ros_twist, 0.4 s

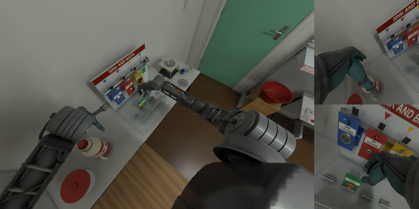R 570 -342 186, 5 17 -98, 100 -1 5, 16, tips 15 32 124, 24 63 125, 6 62 126, -10 40 66. L 522 -1 421, 0 0 -100, -100 0 0, 96, tips 15 12 123, 21 -106 124, 4 -106 125, -13 -107 122. Camera 200 -51 872, 29 -37 -88, -79 -61 0

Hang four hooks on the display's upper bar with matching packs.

right_twist: {linear: {x: -0.004, y: 0.001, z: -0.101}, angular: {x: 0.00, y: 0.00, z: 0.00}}
right_gripper: {position: 0.016}
right_thumb: {thumb_x: 0.000, thumb_y: 0.000, thumb_z: 0.000}
right_index: {index_x: 0.000, index_y: 0.000, index_z: 0.000}
right_middle: {middle_x: 0.000, middle_y: 0.000, middle_z: 0.000}
right_ring: {ring_x: 0.000, ring_y: 0.000, ring_z: 0.000}
left_twist: {linear: {x: 0.000, y: 0.000, z: 0.000}, angular: {x: 0.00, y: 0.00, z: 0.00}}
left_gripper: {position: 0.096}
left_thumb: {thumb_x: 0.000, thumb_y: 0.000, thumb_z: 0.000}
left_index: {index_x: 0.000, index_y: 0.000, index_z: 0.000}
left_middle: {middle_x: 0.000, middle_y: 0.000, middle_z: 0.000}
left_ring: {ring_x: 0.000, ring_y: 0.000, ring_z: 0.000}
